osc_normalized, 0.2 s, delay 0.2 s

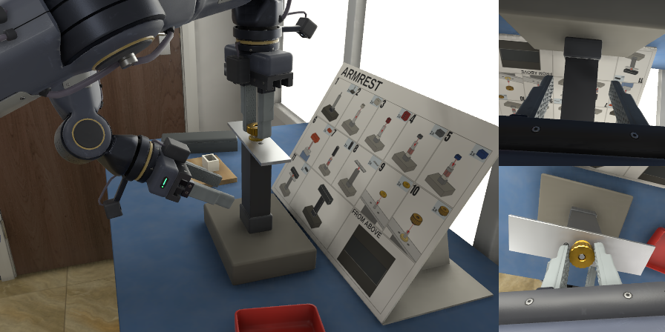R 586 6 218, 0 0 -100, 31 -95 0, 29. L 523 7 117, 87 0 -50, 0 100 0, 66. Base. Camera 368 -645 467, 27 87 -42, 95 -30 0

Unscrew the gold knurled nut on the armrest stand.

[-0.007, -0.001, 0.004, 0.001, 0.000, 0.009, 0.21, 0.000, 0.000, 0.000, 0.000, 0.000, 0.000, -0.21, 0.000, 0.000, 0.000]
